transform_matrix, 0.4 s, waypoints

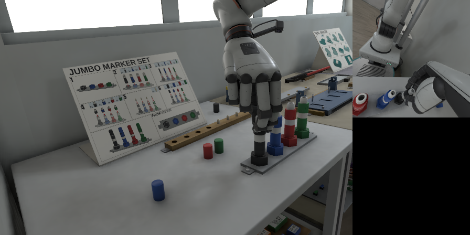R 459 175 962, 0 0 -100, -92 39 0, 17, tips 22 47 176, 33 85 178, 8 85 177, -14 61 80, -31 59 72. Base. Camera 60 553 1167, 87 -37 -32, -42 -90 -10
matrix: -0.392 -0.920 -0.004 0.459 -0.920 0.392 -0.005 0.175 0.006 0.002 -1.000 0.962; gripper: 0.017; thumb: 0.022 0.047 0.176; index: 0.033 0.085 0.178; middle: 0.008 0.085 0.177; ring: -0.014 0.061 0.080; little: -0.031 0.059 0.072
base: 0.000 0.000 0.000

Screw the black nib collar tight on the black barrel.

matrix: -0.389 -0.921 -0.001 0.460 -0.921 0.389 0.001 0.175 -0.001 0.001 -1.000 0.961; gripper: 0.025; thumb: 0.022 0.042 0.176; index: 0.033 0.089 0.178; middle: 0.009 0.090 0.178; ring: -0.015 0.061 0.080; little: -0.030 0.058 0.073
